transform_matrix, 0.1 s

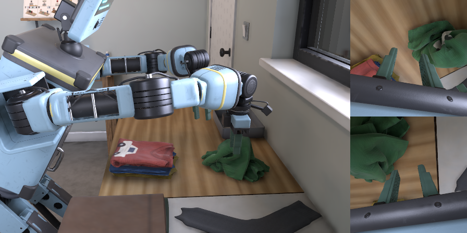R 640 -144 130, -1 6 -100, 4 -100 -6, 34. L 562 72 151, 12 -11 -99, 73 -66 16, 41. Base. Camera 415 -1096 602, 4 93 -36, 100 -4 0
right matrix: 0.999 0.036 -0.013 0.640 0.037 -0.997 0.061 -0.144 -0.010 -0.062 -0.998 0.130; gripper: 0.034
left matrix: 0.673 0.731 0.115 0.562 0.740 -0.663 -0.114 0.072 -0.007 0.162 -0.987 0.151; gripper: 0.041
base: 0.000 0.000 0.000

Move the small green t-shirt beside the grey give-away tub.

right matrix: 1.000 0.027 -0.010 0.645 0.028 -0.996 0.079 -0.141 -0.008 -0.079 -0.997 0.117
left matrix: 0.751 0.647 0.131 0.558 0.660 -0.740 -0.133 0.059 0.011 0.186 -0.982 0.151
